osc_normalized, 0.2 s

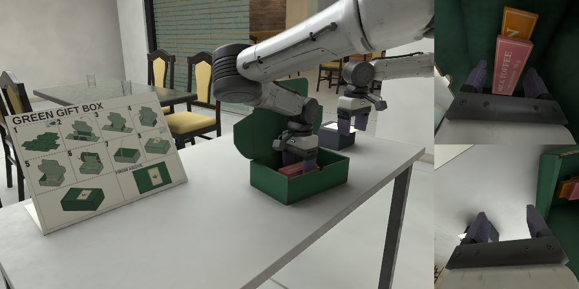R 494 -137 136, 1 0 -100, -8 100 0, 70. L 490 77 55, 0 0 -100, 100 8 0, 70. Base. Camera -226 707 458, 84 -43 -33, -46 -89 -3

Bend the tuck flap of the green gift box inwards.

[0.010, 0.008, 0.086, 0.000, 0.000, 0.000, -0.48, 0.000, 0.000, 0.000, 0.000, 0.000, 0.000, -0.49, 0.000, 0.000, 0.000]
